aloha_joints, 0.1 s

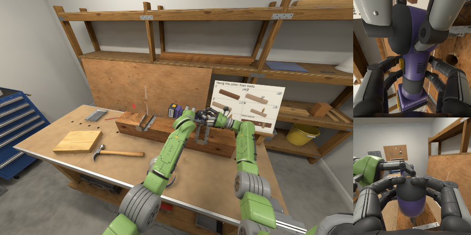R joints 22 19 46 35 126 -100 44, 693 -180 281, 47 88 10, 88 -46 -7, 8, tips 18 -19 130, 18 5 122, -18 35 139, -18 -38 141. L joints -32 7 70 38 -2 -61 30, 716 -119 258, 87 -24 -42, -38 20 -90, 44, tips 19 38 146, 18 -22 145, -18 -24 145, -18 32 146. Torso joints 751. Base. Camera 124 -7 710, 78 -4 -62, -5 -100 0
[-0.553, 0.116, 1.230, 0.670, -0.037, -1.069, 0.522, 0.35, 0.019, 0.038, 0.146, 0.018, -0.022, 0.145, -0.018, -0.024, 0.145, -0.018, 0.032, 0.146, 0.390, 0.337, 0.797, 0.620, 2.194, -1.753, 0.775, 0.06, 0.018, -0.019, 0.130, 0.018, 0.005, 0.122, -0.018, 0.035, 0.139, -0.018, -0.038, 0.141, 0.751, 0.000, 0.000, 0.000]

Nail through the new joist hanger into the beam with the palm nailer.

[-0.552, 0.108, 1.234, 0.674, -0.034, -1.069, 0.527, 0.23, 0.019, 0.007, 0.137, 0.017, 0.009, 0.131, -0.019, 0.011, 0.128, -0.019, -0.013, 0.126, 0.391, 0.337, 0.783, 0.615, 2.200, -1.756, 0.757, 0.07, 0.018, -0.019, 0.130, 0.018, 0.005, 0.123, -0.018, 0.008, 0.130, -0.018, -0.008, 0.132, 0.751, 0.000, 0.000, 0.000]
